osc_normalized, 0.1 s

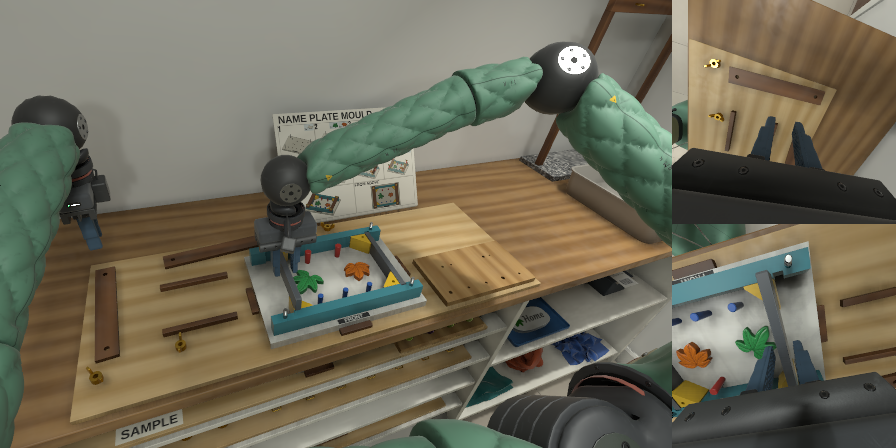R 575 424 95, 0 0 -100, -2 100 0, 26. L 654 755 180, 0 0 -100, 99 12 0, 25. Camera 26 570 647, 73 -33 -60, -35 -93 9

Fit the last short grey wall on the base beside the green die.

[0.000, -0.002, -0.002, -0.001, -0.006, 0.000, 1.00, 0.000, 0.000, 0.000, 0.000, 0.000, 0.000, 0.55]
